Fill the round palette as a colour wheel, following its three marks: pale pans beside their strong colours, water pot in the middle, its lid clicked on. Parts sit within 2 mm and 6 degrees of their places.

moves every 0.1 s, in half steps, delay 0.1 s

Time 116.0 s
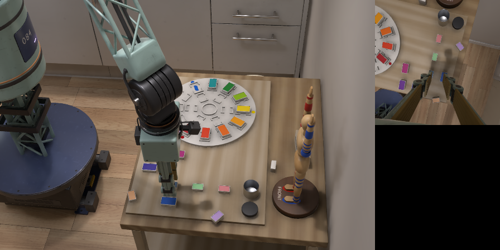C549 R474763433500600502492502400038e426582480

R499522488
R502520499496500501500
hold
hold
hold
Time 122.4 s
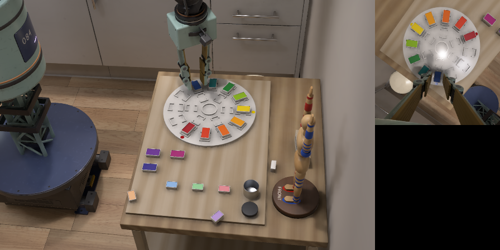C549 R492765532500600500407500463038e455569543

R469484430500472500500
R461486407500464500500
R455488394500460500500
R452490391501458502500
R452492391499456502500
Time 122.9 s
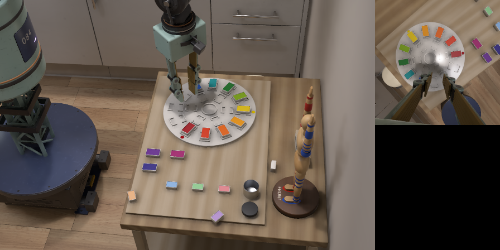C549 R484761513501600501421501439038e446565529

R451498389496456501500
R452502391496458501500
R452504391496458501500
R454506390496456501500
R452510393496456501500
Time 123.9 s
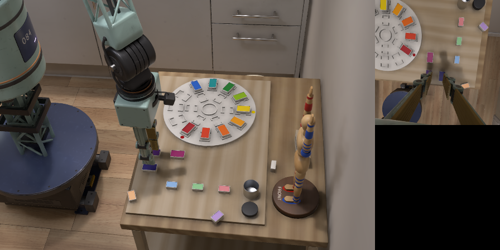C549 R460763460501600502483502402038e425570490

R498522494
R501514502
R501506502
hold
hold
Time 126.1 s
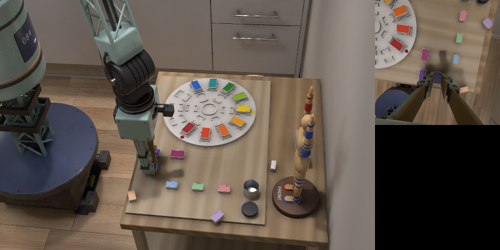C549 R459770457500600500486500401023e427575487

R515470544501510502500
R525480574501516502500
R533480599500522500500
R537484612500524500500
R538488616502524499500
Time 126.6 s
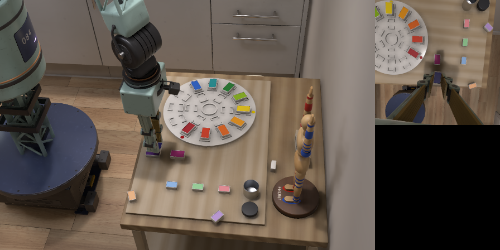C549 R463762469500600499477499403023e430567499

R540492616504526501500
R538496616504526501500
R538500616504526499500
R537504614504524499500
R534508605504522499500
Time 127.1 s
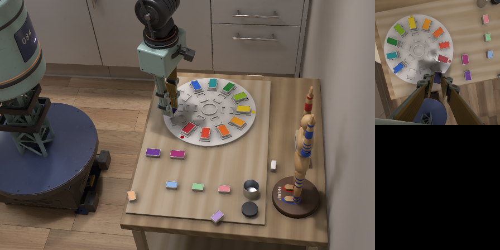C549 R474760503500600498452498412023e441563522

R530514591504520499500
R522516569504516499500
R515518546504510499500
R506520521
R502522506
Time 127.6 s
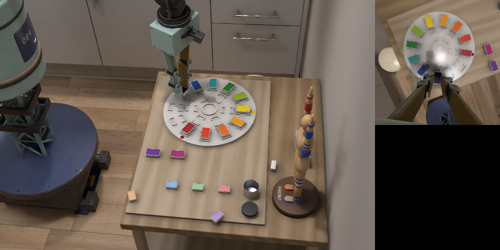C549 R481763524500600498439499421023e450565537

R499518498
R499512498
R500506500
hold
hold
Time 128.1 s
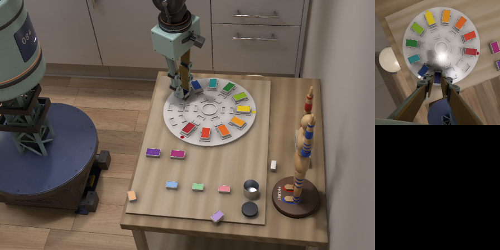C549 R482767525500600500438500421023e452568536

hold
R502502499
R502504499
R502510499
R500512500
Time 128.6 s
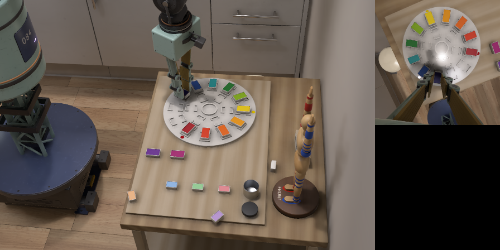C549 R482767525500600500438500421023e452569536

R500510500
hold
hold
R500500500
hold
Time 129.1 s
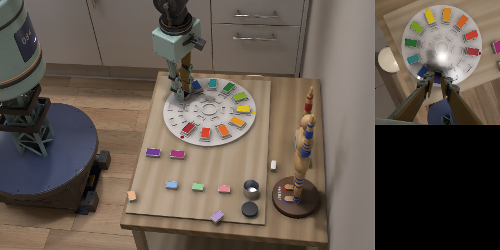C549 R482769525500600500438500421023e453570535

hold
hold
R500500500500500500515
hold
hold
hold
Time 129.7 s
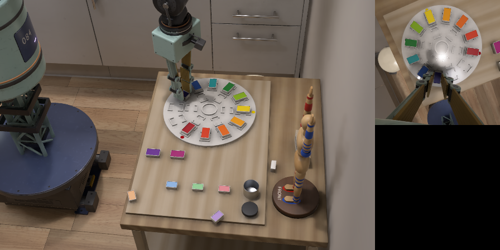C549 R482769525500600500438500421033e453570535

hold
hold
R500494500
R500476500
R497464490500498500500
R490468472500492500500
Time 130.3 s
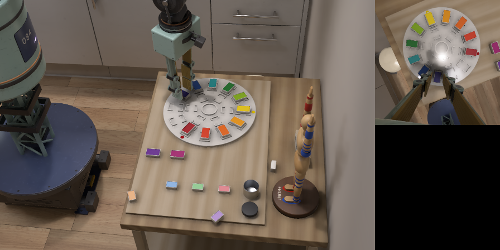C549 R482766525500600500439500421038e452569536

R480480445501486502500
R468484420501478502500
R460486399500474500500
R457490387500470500500
R457496386500470500500
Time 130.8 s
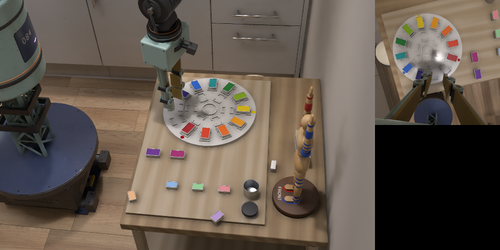C549 R474760505500600500454501411038e443564524

R459502385498470501500
R458506389496470501500
R461512401496472501500
R467518416496478501500
R477522440496484501500
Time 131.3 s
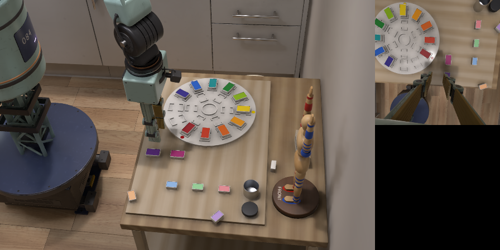C549 R463762477501600502480502402038e431566503

R487522462496490501500
R495524483
R499522496
R501512502
hold
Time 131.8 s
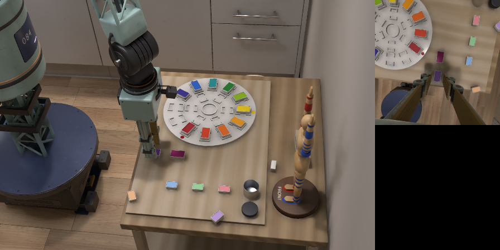C549 R461767470500600501486501401038e430571495

hold
R500510500
R500518500
R500520500
R500512500
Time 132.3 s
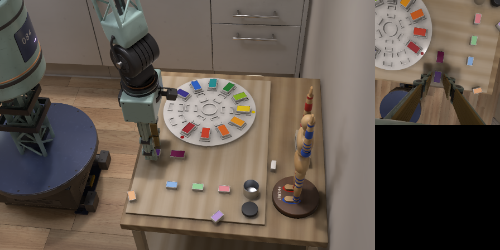C549 R461770470500600500486500401038e432573494

R500506500
hold
hold
R500500500500500500481
hold
hold
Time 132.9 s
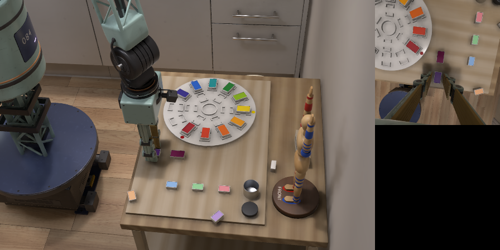C549 R461771470500600500486500401038e432574494

hold
hold
hold
R500496500500500500494
R500480500
R501462504
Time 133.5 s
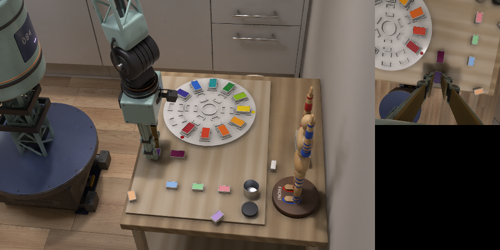C549 R461771470500600500486500401023e432574494

R508460521
R517470545
R528480575
R536482598
R540488609
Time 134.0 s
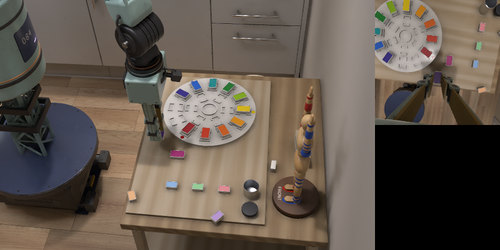C549 R465762482500600499485499401023e433567503

R540494611
R538502603
R533506593
R524510568
R515516546
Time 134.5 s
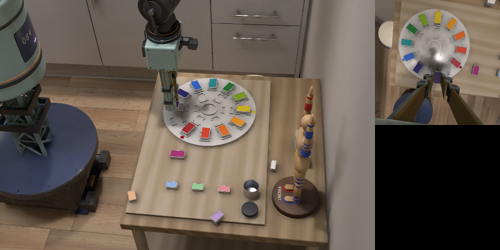C549 R475762508500600498486498401023e443564524

R508520521
R502522506
R500518500
R500512500
hold
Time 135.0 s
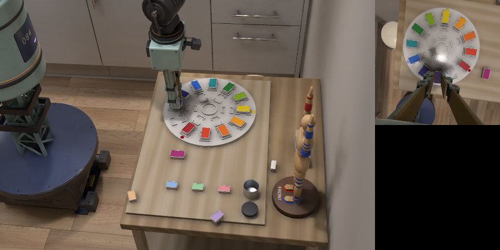C549 R477766513500600500486500401023e447568526

R499502498
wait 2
R500502500
R500506500
R500510500
R500512500
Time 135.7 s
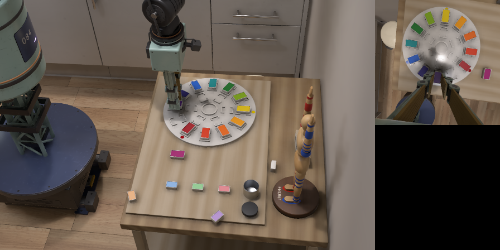C549 R477767512500600500486500401023e448569526

R500508500
hold
hold
R502500499500500500515
hold
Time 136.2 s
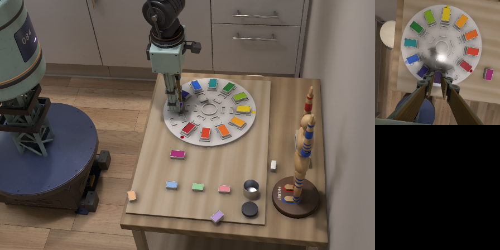C549 R477769512500600500486500401023e449570525

hold
hold
hold
hold
R500490500
R500472500
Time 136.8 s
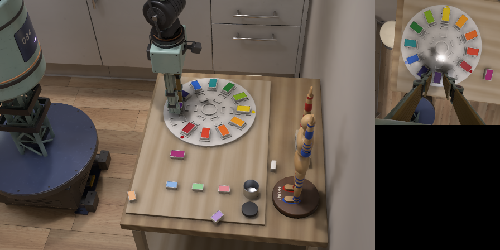C549 R477769512500600500486500401038e449570525

R499464488
R501472466
R503482437
R504486407
R503492389
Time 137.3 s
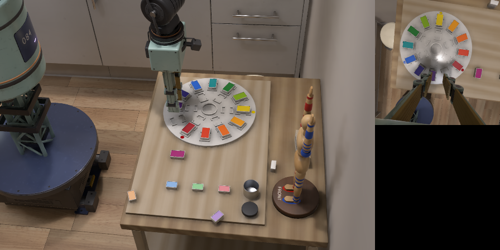C549 R477763508500600500486500401038e444566522

R505498382
R505502386
R503508395
R501516416
R501520439
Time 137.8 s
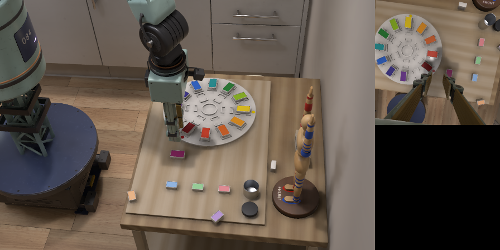C549 R478762476500600502486502401038e437570504

R501522466
R502526487
R500520500
R499510502
hold
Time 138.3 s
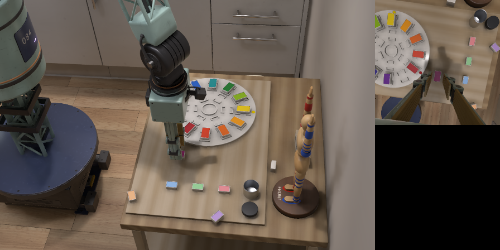C549 R478767467500600501485501401038e437576498

hold
hold
R500510500
R500518500
R500520500
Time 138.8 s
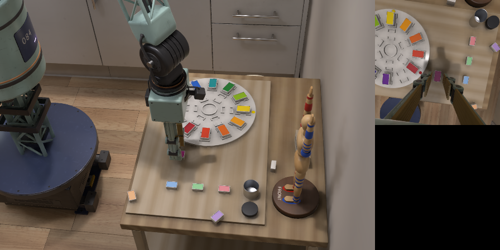C549 R478767467500600500486500401038e438577498

R500512500
R500506500
hold
R500500500
hold
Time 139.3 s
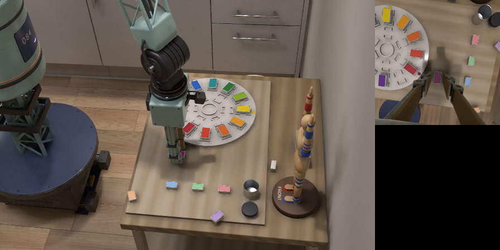C549 R478771467500600500486500401038e439579497

R500500500500500500481
hold
hold
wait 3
R500496500500500500494
R500480500
